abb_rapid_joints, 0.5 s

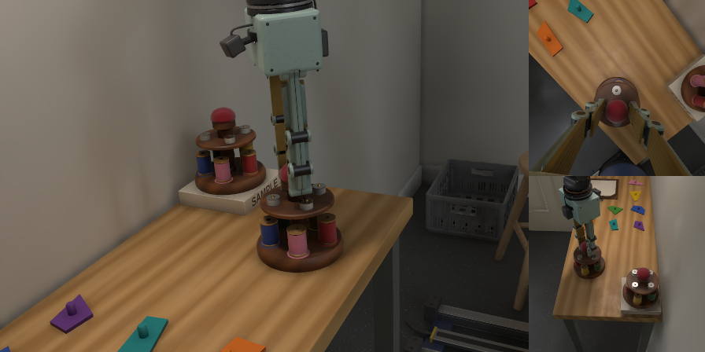R joints 38 56 78 0 46 -169, 766 -575 138, 0 0 -100, -75 -66 0, 56. Torso joints 160. Camera 1490 -179 487, -78 -48 -39, -49 87 -9
MoveAbsJ [38.0,56.3,77.7,0.0,46.2,-169.4], vmax, fine, tool0;
g_MoveTo 55.6;
Set_torso [159.8];

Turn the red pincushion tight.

g_MoveTo 37.6;
